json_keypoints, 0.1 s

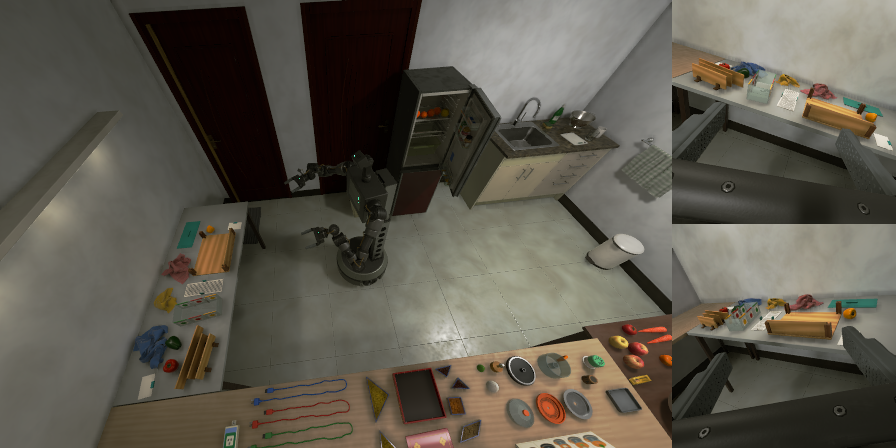R 578 -293 381, 95 29 -13, 30 -95 0, 110. L 584 251 382, 99 0 -14, 0 -100 0, 110. Base. Camera 633 1158 1702, -17 -58 -79, -95 32 -3
{"right": {"points": [464.0, -328.2, 396.7, 558.3, -230.8, 381.3, 596.9, -354.9, 381.3]}, "left": {"points": [464.9, 251.2, 398.1, 583.8, 186.3, 381.6, 583.7, 316.3, 381.4]}, "base": [0.0, 0.0, 0.000]}

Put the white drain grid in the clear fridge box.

{"right": {"points": [468.3, -326.9, 397.1, 562.5, -229.5, 380.2, 601.1, -353.7, 380.3]}, "left": {"points": [468.1, 252.9, 396.4, 587.0, 187.9, 379.5, 586.9, 317.9, 379.4]}, "base": [31.3, 0.7, 0.046]}
